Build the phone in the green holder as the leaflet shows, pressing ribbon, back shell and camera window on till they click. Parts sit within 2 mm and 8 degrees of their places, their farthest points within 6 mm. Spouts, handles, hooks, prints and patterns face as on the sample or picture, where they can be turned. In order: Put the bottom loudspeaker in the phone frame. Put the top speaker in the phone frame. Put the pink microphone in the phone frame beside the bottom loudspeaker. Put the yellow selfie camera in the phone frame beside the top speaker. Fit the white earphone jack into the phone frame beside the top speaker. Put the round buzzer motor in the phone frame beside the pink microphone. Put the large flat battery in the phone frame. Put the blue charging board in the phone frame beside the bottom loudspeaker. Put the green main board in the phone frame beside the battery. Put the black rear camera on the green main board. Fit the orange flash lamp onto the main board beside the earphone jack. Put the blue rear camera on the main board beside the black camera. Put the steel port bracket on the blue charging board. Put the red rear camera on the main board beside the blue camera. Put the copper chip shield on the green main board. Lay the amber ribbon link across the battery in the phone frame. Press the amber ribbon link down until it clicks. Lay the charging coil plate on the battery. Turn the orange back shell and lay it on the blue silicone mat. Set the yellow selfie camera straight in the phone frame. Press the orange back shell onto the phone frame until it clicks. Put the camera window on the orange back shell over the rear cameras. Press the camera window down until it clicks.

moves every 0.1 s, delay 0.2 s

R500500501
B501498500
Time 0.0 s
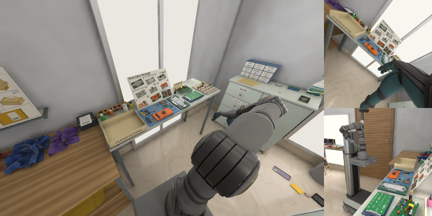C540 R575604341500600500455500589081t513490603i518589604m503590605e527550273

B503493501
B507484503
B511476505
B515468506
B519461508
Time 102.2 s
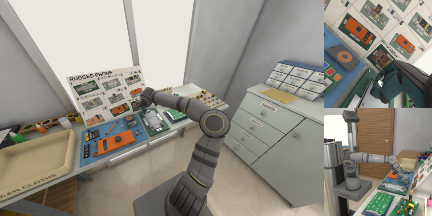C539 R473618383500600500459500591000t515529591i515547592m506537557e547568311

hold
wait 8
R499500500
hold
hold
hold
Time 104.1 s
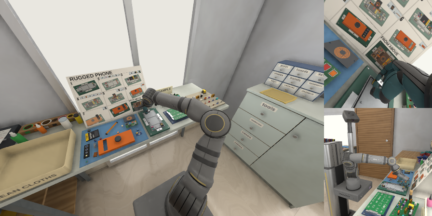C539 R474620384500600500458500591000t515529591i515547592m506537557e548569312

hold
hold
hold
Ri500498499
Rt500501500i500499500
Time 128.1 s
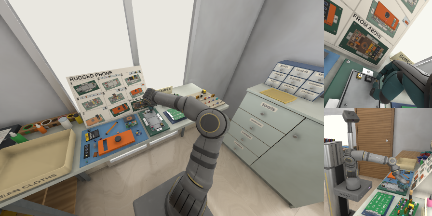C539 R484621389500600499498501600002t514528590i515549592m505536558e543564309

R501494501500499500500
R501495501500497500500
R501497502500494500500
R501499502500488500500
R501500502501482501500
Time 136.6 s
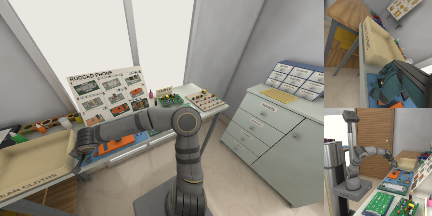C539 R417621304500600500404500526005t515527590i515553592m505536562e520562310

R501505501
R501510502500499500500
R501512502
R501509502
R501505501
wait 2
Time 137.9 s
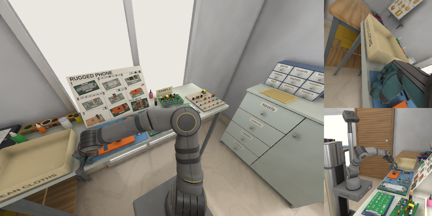C539 R418625305500600500403500525001t515529591i515550592m505536562e520562310

R500500501t500500499i500498499
Rt500501498m500500498
Ri500498498
Rt501503499i501497499m500500497
hold
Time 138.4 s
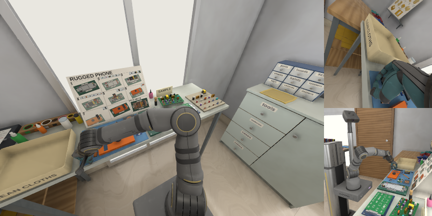C539 R417625305500600500403500525000t514529590i515547592m505536561e520562310

hold
R501497501m500501498
R504494502500499500500
R513489508500497500500e515507509
R524485515500495500500e527511514
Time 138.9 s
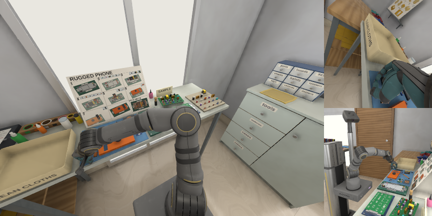C539 R418625305500600500403500525000t515529591i516547592m505537558e520562310

R539484525500494500500e543517518
R551485532500494500500e555522518
R559487537500494500500
R563489539500494499500
R564492540500493499500
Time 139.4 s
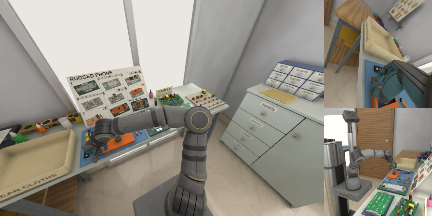C539 R429620312500600500402500519000t515529591i516547592m505537557e532567315

R565494540500493499500
R565497540500493499500
R565498541499494499500e549543496
R565500540499494499500
R565501541499493499500
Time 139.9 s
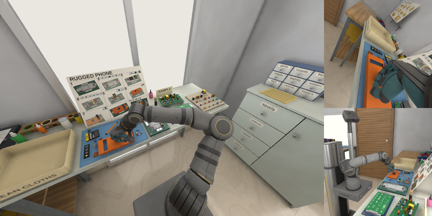C539 R456617329500600500400500510000t515529591i516547592m505537557e559583317

R565502540500493499500
R563504540500493499500
R556506535500493499500e521529490
R546507529500494499500
R532508520500494500500
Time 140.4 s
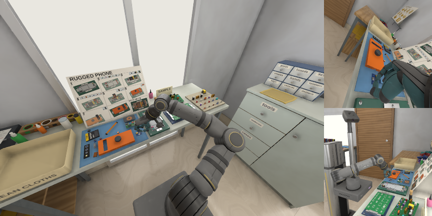C539 R481617345500600500400500501000t515529591i516547592m505537557e572598313

R520507513
R510505506500497500500
R504503503
R501501501500499499500
hold
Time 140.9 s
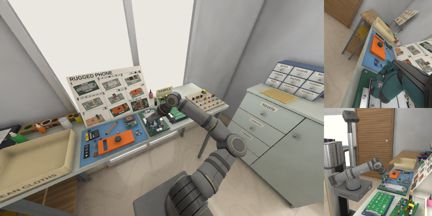C539 R490620350500600500400500495000t515529591i516547592m505537557e575603312

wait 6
R499500500
hold
hold
R499501501
R498502501
R498503502
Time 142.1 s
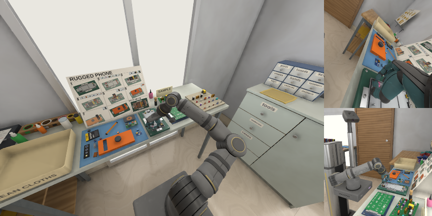C539 R490620350500600500400500495000t515529591i516547592m505537557e574602312

R499503501
hold
hold
hold
hold
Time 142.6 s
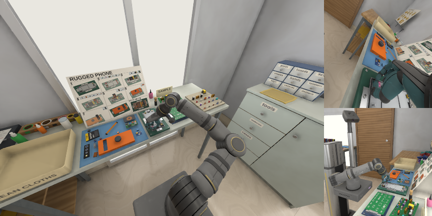C539 R489621350500600500400500495000t515529591i516547592m505537557e574603312

R500500500
R500501500
R500502500
hold
hold
R500501501
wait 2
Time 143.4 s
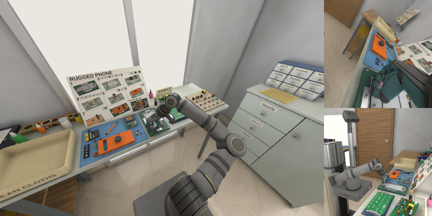C539 R489621350500600500400500495000t515529591i516547592m505537557e575603312

Rt500501499i500499499
Rt500501500i500500501
Rt500499500i500501500
Rt500498500i500502500
Rt500497500i500503500
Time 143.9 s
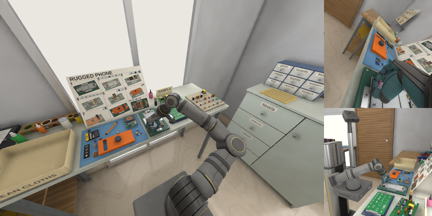C539 R489622350500600500400500495001t515529591i516547592m505537557e574603312

Rt500497500i500504501
Rt500499500i499504501
Ri499504501
hold
hold
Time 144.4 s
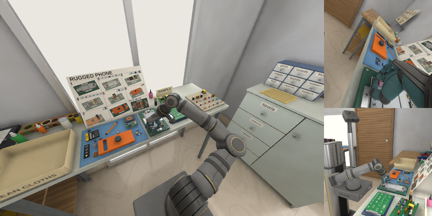C539 R489622350500600500400500495005t515526591i516550592m505537557e574603312

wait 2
R500496500t500495500i500508500m500500502
R499493500t499490500i499514499m500500503
R495488500499499500500t499486501i498517499m500499504
R488485499499497500500t498485504i498516504
R474484497500495500500t498483509i498515511m500500502
R460484496500492500500t499484512i499512513
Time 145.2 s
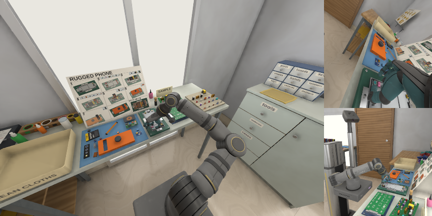C539 R489620350500600500400500495020t514518591i514564592m505537560e574602313

R446487494500491500500t502488509e463486530
R437489493500490500500t501494505i500503503e454486533
R432492492500489501500t500498502
R431494492500489501500
R431496492500489501500t499500500
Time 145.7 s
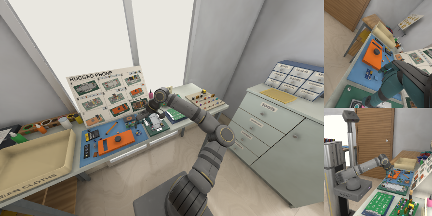C539 R474615349501600500401501485050t514497604i512582605m505537562e563597322

R431497492500490501500
R430499492501490501500e436494518
R430500492501490501500e433497514
R430502492501489500500e431500509
R431503492500489500500e429501503
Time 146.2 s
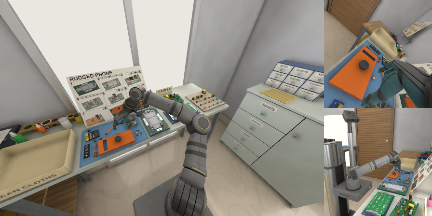C539 R447613345500600499404500471050t513497605i512582605m505537562e541592331

R431506492500489500500e426504497
R433508492500490501500
R440511493500490501500
R450513494501490501500
R466513496501491501500
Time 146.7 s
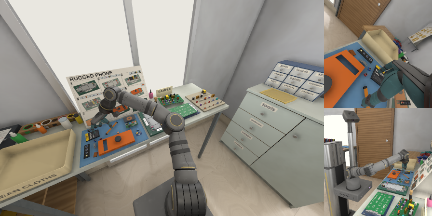C539 R418615342501600499410500456050t513497605i512582605m505537562e507593331

R479512498501492501500
hold
hold
hold
R500500500500500500500
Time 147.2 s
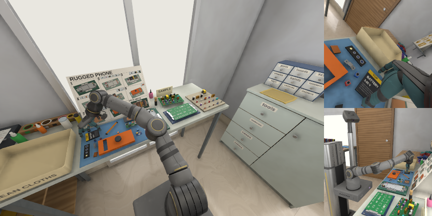C539 R402618342500600500415500447050t513497605i512582605m505537562e492595329

hold
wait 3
R501499501
R502499501
hold
hold
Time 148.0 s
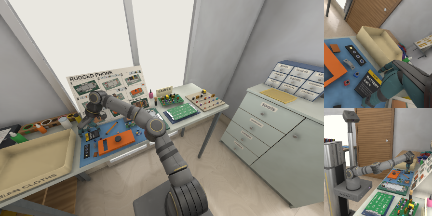C539 R402619342500600500416500446050t513497605i512582605m505537562e491595328

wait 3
Rt500498500i501502500
Rt500496499i501504499
Rt500494499i500506499
Rt500494499
hold
hold
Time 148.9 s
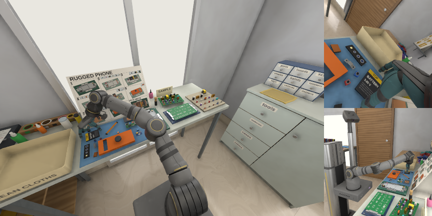C539 R402619342500600500416500446057t513492604i513587604m505537562e491595329

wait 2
Rt500505501i500496501
R501500501
R501501501t500506501i500494501
R501502501t500505501i500494501
R501502500t500506501i500494501m500500498
R501502500t500501500i500499500m500500501
R501504500i500502500m500500501
